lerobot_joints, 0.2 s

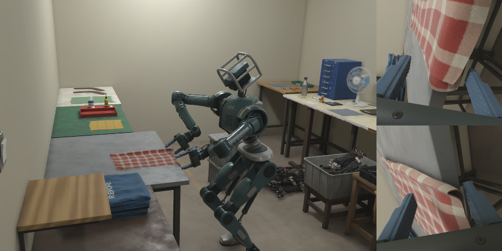R joints 97 22 -128 126 -160 84 36, 464 -84 809, 83 1 -55, -55 1 -83, 62. L joints 73 33 -119 125 -16 -95 23, 457 104 801, 96 -2 -28, -28 0 -96, 72. Torso joints 288. Base. Camera 1032 2000 1639, -30 -91 -29, -95 31 2
{"right_j1.pos": 97.4, "right_j2.pos": 22.4, "right_j3.pos": -128.0, "right_j4.pos": 126.0, "right_j5.pos": -160.4, "right_j6.pos": 83.8, "right_j7.pos": 35.6, "right_grip.pos": 57, "left_j1.pos": 73.3, "left_j2.pos": 32.5, "left_j3.pos": -119.3, "left_j4.pos": 125.5, "left_j5.pos": -16.0, "left_j6.pos": -95.3, "left_j7.pos": 23.3, "left_grip.pos": 66, "t1.pos": 287.8, "forward.pos": 0.0, "left.pos": 0.0, "turn_left.pos": 0.0}

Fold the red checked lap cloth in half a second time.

{"right_j1.pos": 97.5, "right_j2.pos": 22.6, "right_j3.pos": -128.0, "right_j4.pos": 125.9, "right_j5.pos": -160.7, "right_j6.pos": 83.7, "right_j7.pos": 35.6, "right_grip.pos": 57, "left_j1.pos": 73.2, "left_j2.pos": 32.3, "left_j3.pos": -119.4, "left_j4.pos": 124.9, "left_j5.pos": -16.8, "left_j6.pos": -95.4, "left_j7.pos": 23.5, "left_grip.pos": 66, "t1.pos": 287.8, "forward.pos": 0.1, "left.pos": -0.1, "turn_left.pos": 0.0}
